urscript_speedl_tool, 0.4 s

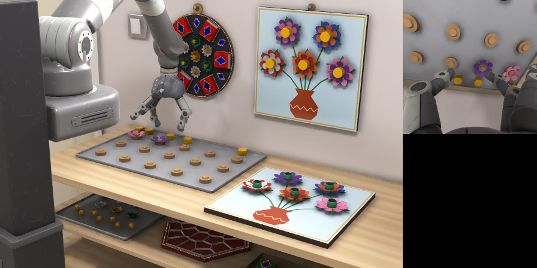R -109 631 1969, -1 100 7, -91 -4 42, 67, tips 0 -46 175, 30 125 157, 0 44 178, -30 124 158. Base. Camera 1527, 0 32 95, 100 -1 0

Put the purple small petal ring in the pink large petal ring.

speedl(in_tool([-0.042, 0.099, 0.069, 0.00, -0.01, -0.22]), a=5)
rq_move(141)
set_thumb([0.000, 0.000, 0.000])
set_index([0.000, 0.000, 0.000])
set_middle([0.000, 0.000, 0.000])
set_ring([0.000, 0.000, 0.000])
set_base([0.000, 0.000, 0.000])
